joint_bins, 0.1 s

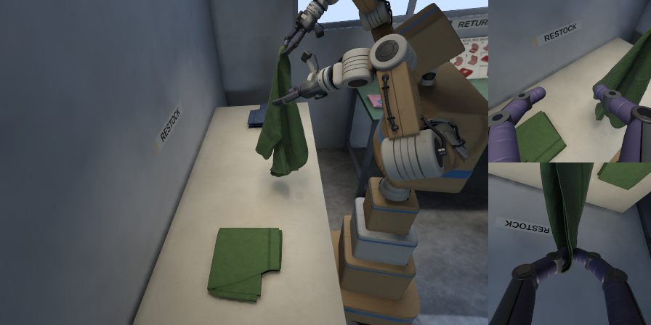R joints 150 -3 -101 40 -81 35 28, 490 -50 1481, 62 33 -71, -46 89 1, 0, tips 0 -6 147, 0 9 148. L joints 132 51 -66 105 -83 9 -141, 451 233 1439, 75 -43 -50, -49 -87 3, 59, tips 0 38 146, 0 -38 146. Torso joints 586. Base. Camera 351 953 1790, 26 -73 -63, -96 -24 -11

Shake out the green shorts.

127 129 130 129 128 125 136 0 128 128 128 128 128 128 130 133 119 130 137 128 137 120 128 128 128 128 128 128 129 128 128 128
